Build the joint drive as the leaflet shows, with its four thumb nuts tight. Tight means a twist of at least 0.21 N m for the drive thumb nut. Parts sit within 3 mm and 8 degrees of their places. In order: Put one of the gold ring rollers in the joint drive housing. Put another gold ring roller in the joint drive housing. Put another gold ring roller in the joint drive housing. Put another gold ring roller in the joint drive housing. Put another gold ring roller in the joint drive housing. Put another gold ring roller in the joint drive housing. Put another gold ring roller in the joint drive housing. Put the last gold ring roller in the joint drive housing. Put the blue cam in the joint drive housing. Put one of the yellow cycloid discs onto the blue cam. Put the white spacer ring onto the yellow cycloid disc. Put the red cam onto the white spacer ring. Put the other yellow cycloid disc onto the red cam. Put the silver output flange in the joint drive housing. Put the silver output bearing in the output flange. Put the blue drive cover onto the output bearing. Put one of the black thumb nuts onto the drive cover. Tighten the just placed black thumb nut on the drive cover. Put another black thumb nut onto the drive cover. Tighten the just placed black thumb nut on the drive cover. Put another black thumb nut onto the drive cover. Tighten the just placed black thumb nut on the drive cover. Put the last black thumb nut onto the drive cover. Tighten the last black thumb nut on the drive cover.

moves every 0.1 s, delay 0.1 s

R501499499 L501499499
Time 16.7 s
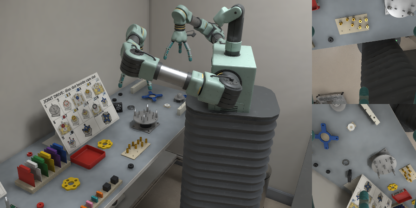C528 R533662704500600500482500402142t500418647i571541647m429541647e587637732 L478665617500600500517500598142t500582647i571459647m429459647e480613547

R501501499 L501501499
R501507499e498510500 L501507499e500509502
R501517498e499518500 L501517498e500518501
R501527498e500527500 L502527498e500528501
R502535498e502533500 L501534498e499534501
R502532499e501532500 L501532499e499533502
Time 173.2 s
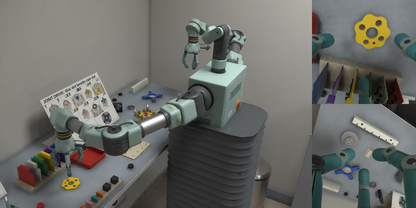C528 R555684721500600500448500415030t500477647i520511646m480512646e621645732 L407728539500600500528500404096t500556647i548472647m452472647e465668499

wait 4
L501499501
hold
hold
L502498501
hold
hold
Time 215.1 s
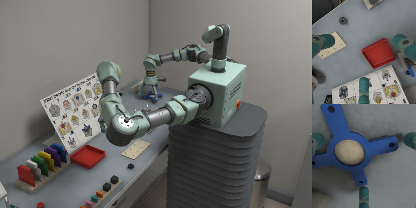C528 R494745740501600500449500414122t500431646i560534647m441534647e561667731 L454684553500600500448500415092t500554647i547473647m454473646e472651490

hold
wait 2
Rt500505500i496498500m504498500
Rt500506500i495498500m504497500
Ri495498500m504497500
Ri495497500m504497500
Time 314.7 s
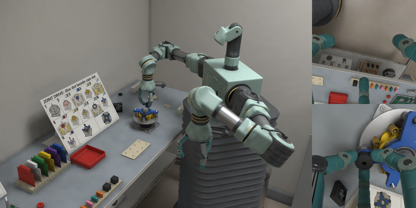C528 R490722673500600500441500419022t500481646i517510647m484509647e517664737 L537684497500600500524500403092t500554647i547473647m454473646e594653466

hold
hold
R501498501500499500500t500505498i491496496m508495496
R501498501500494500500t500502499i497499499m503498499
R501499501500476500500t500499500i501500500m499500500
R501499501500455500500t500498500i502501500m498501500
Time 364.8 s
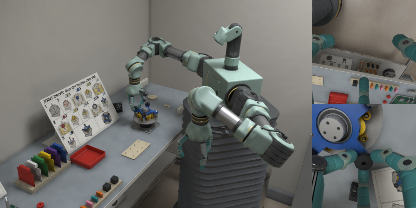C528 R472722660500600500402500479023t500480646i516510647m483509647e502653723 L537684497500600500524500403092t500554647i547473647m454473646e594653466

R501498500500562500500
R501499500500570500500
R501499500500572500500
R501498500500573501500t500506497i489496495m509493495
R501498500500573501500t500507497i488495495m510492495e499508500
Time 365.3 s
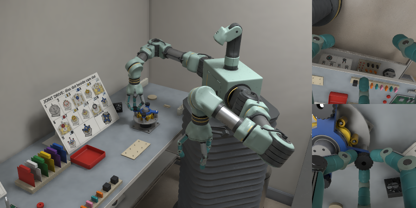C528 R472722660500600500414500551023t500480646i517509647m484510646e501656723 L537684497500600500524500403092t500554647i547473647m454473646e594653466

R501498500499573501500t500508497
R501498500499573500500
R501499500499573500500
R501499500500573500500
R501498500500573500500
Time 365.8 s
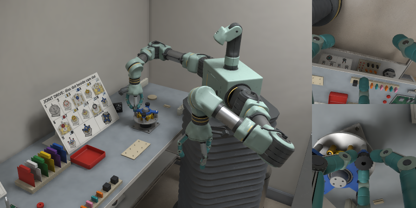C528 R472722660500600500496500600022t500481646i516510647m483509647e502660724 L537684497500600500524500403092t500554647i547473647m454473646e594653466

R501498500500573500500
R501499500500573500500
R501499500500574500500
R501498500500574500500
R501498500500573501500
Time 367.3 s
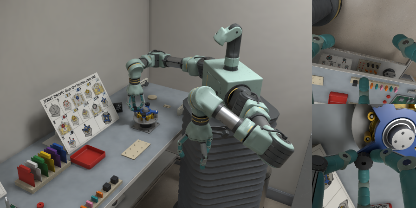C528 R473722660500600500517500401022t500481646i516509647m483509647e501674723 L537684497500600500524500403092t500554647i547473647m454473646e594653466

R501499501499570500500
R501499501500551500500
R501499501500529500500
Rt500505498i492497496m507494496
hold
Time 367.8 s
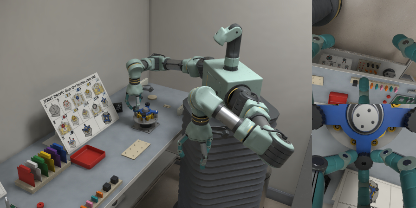C528 R473722660500600500437500422022t500481646i516510647m483509647e501680721 L537684497500600500524500403092t500554647i547473647m454473646e594653466

R501498501
hold
R501498501500499500500t500502499i496498498m504497498
R501498501500498500500t500499500i500499500m501500500
R501498501500487500500t500498500i501501500m499501500
R501499501500467500500t500497500i502501500m498501500
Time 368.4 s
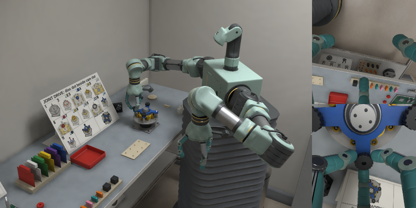C528 R473722660500600500437500422025t500479646i517510647m482510647e502679722 L537684497500600500524500403092t500554647i547473647m454473646e594653466

R501499500500447500500t500496500i503502500m497502500
R501499500500434500500t500498500m497502500
R501499500500429500500t500499500m498501500
R501499500500427500500i502501500m498501500
R501499501500427500500t500499500
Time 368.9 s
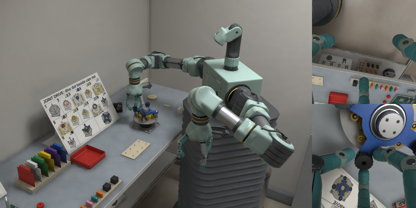C528 R473722660500600500497500400032t500476646i520512647m479512647e501675722 L537684497500600500524500403092t500554647i547473647m454473646e594653466

R501499501500427500500
R501499501500427501500i501500500
R501499500500427501500
R501498500500427500500
R501498500500427500500
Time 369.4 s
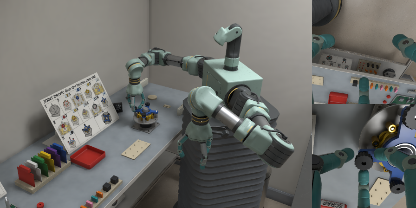C528 R473722660500600500588500452034t500475646i522513647m478512647e502669723 L537684497500600500524500403092t500554647i547473647m454473646e594653466

R501498501500427500500
R501499501500427500500
R501499501500427500500
R501499500500427500500
R501499500500427501500
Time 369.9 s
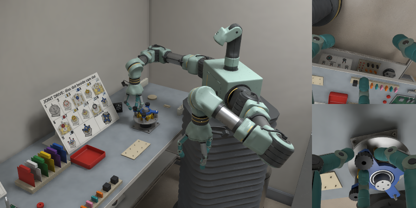C528 R473722660500600500592500539035t500475646i522513647m478512647e502665724 L537684497500600500524500403092t500554647i547473647m454473646e594653466

R501499500500427501500
R501499501500427501500
R501499501500427500500
R501498501500427500500
R500498501500427500500
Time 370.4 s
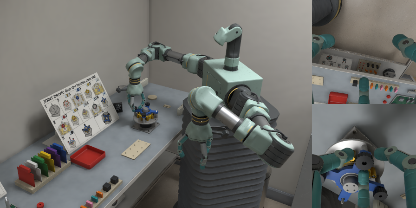C528 R473722660500600500516500599035t500475646i522513647m478512647e502661724 L537684497500600500524500403092t500554647i547473647m454473646e594653466

R500499500501427500500
R501499500501427500500
R501499500501427500500
R501499501500427500500
R501499501500427500500
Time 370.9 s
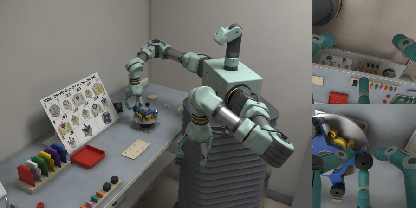C528 R473722660500600501425500567035t500475646i522513647m478512647e501657723 L537684497500600500524500403092t500554647i547473647m454473646e594653466

R501499501500427500500
R501498501500438500500t500504500i495497499m506497499
R501498500500459500500
R501499500500479500500t500504501i495497500
Rt500504500i496498500m504498500
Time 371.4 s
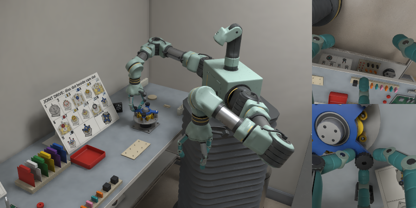C528 R473722660500600500402500482028t500478646i519511646m481511647e502654723 L537684497500600500524500403092t500554647i547473647m454473646e594653466

R501499501t500505500i496498500m500501500
Rt500504498i495497498m506497498
Rt500510495i487492493m514492493
Rt500513493i484490490m518490490
Rt500512494
Rm516491491
R501499500500512500500e498499498
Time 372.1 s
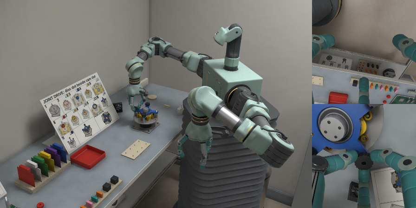C528 R472722660500600500403500476022t500481646i516509646m484509646e502653723 L537684497500600500524500403092t500554647i547473647m454473646e594653466

R501499500500534500500
R501499500500555500500
R501499501500567500500
R501498501499572500500
R501498501499573500500t500514494i482491490m517490490
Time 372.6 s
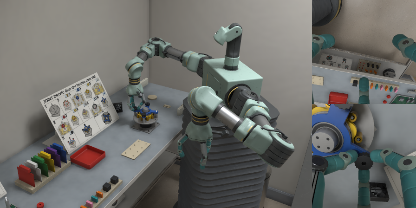C528 R472722660500600500402500522022t500481646i516509646m484509646e501655723 L537684497500600500524500403092t500554647i547473647m454473646e594653466

R501499500499574501500t500515492i480490488m519488488
R501499500500573501500t500517491i478489486m521487486
R501499500500573500500
R501498500500573500500t500516492i478488487
R501498500499574500500
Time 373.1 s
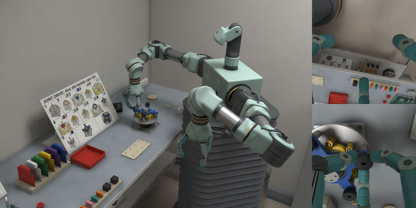C528 R472722660500600500475500597021t500481646i516510646m484509646e502660724 L537684497500600500524500403092t500554647i547473647m454473646e594653466

R501498500500574500500
R501498500500574500500e498508499
R501498500500573500500
R501498500500573500500
R501498500500573500500
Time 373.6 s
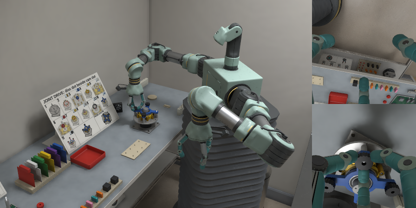C528 R472722660500600500561500579021t500481646i516510646m484509646e501663724 L537684497500600500524500403092t500554647i547473647m454473646e594653466

R501499500500574500500
R501499500500574501500
R501498500500574501500
R501498500500573501500
R501498500499573500500t500515493i480490488m519489489
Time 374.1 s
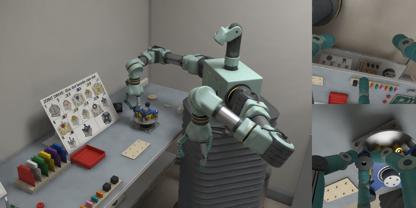C528 R473722660500600500599500490021t500481646i516509646m484509646e501667723 L537684497500600500524500403092t500554647i547473647m454473646e594653466

R501498500499573500500t500516492i478489486m521488487
R501499501499573500500t500511495i483493491m515491492
R501499501500574500500m514490492
R501499501500574500500t500513494i480493490m515487491
R501499500500574500500t500515493i476495488m516483489
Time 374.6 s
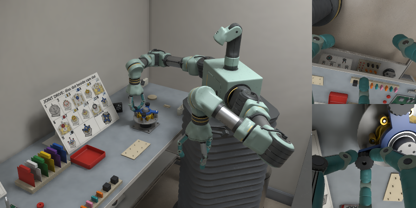C528 R472722660500600500545500411022t500481646i518507646m486513646e502673723 L537684497500600500524500403092t500554647i547473647m454473646e594653466

R501499500499566500500t500516492i474496487m517479487
R501498500499552500500i473498487m515478487
R500498500500538500500t500516492i474502488m514476487
R499498500500529500500i474506488m512473487
R501499500500490500500i474508489m511471487
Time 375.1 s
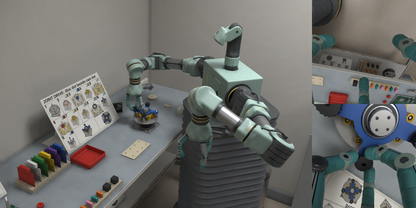C528 R473722660500600500464500407020t500482646i517500644m489517645e502678722 L538684497500600500524500403092t500554647i547473647m454473646e594653466

R501499501t501516492i473509489m510470486
hold
hold
hold
R500499501500501500500
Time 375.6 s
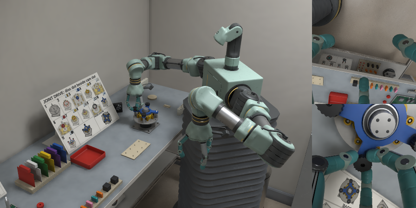C528 R473722659500600500473500404020t500482646i514504645m485514646e502678722 L538684497500600500524500403092t500554647i547473647m454473646e594653466

hold
Rt501516492i476505489m515472485
hold
Rt500510496i486500494m512483492
R499499501500500500500t500502499i497500499m502497499
Rt500499500i501501500m499500500
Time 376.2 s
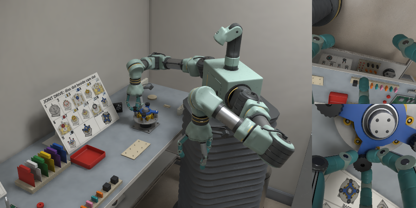C528 R473722659500600500472500404021t500481646i515504645m485514646e502678722 L537684497500600500524500403092t500554647i547473647m454473646e594653466

R499499502t500498500i501502500m497501500
Rt500497500i502503500m496501500
Rt500497500m496501500
Ri501503500
Ri500502499m499500500
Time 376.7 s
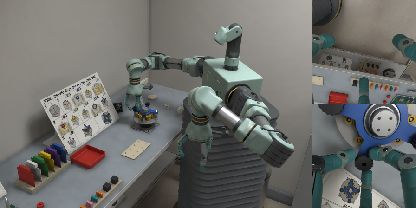C528 R473722660500600500472500404029t500477646i519506645m481516646e502677722 L537684497500600500524500403092t500554647i547473647m454473646e594653466

R501499500i500502499
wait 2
Ri500499500
R501497501
R501492501t500499500i502502501m499498500
R501487501i502504501m498498500
R502484501t500498500i502504501m498497500
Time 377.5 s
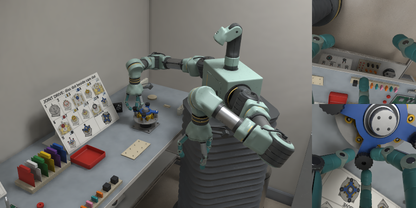C528 R473721660500600500472500404031t500476646i520508645m480515646e502677722 L537684497500600500524500403092t500554647i547473647m454473646e594653466

R503479504500498501500i502503501
R507471511500495501500
R512461521500489500500
R518453533500482500500
R522449542500477500500
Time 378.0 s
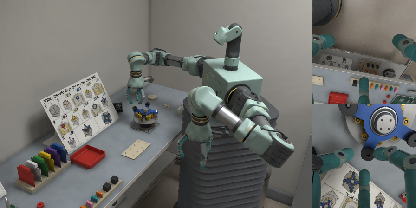C528 R476709665500600500481500402035t500475646i522512646m478513646e504669726 L537684497500600500524500403092t500554647i547473647m454473646e594653466

R525448547500474500500
R525449547500474500500
R524452545501475499500
R521458539501478499500
R516468530500483499500
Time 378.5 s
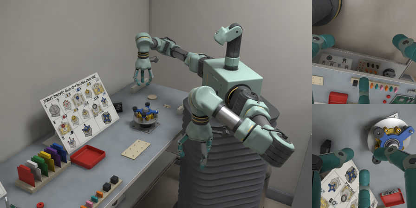C528 R484691681499600500513500401035t500475646i522512646m478513646e516659737 L538684497500600500524500403092t500554647i547473647m454473646e594653466

R512478520500489500500
R507488511500494500500
hold
hold
hold
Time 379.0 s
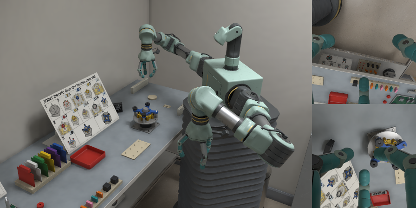C528 R488684688500600500525500403035t500475646i522512646m478513646e523655741 L537684497500600500524500403092t500554647i547473647m454473646e594653466

hold
B500500499
B500502495
B500505488
B500509481
B500511473
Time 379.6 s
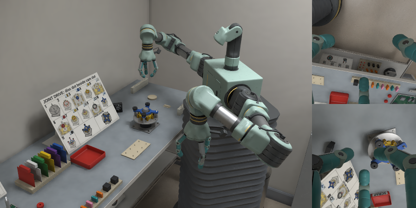C528 R490684689500600500523500403035t500475646i522512646m478513646e525655741 L535684498500600500522500403092t500554647i547473647m454473646e592653465

B500514466
B500517459
B501521453
B501523446
B501525440
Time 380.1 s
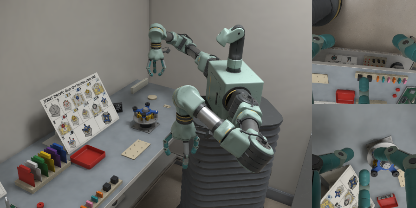C528 R502684694500600500510500401035t500475646i522512646m478513646e543655741 L522684498500600500509500400092t500554647i547473647m454473646e576653459

B501528434
B502530429
B502532424
B502533421
B502535417
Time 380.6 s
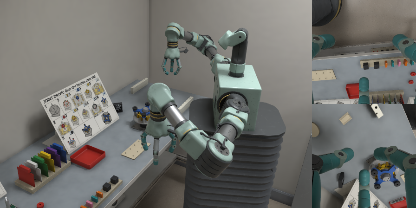C528 R526684699500600500486500401035t500475646i522512646m478513646e575655735 L499684504500600500485500401092t500554647i547473647m454473646e543653453

B503536414
B503538411
B503538409
R500499499 B502539408
B503539408
